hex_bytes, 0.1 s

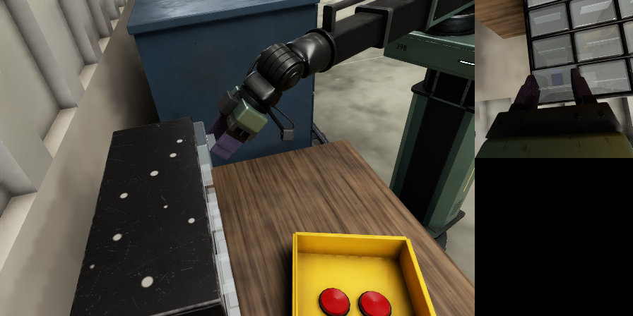R -75 347 510, -70 70 -14, 20 0 -98, 55. Camera 608, -7 61 79, 99 11 0

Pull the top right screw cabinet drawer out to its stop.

88E7FA77080080080082B
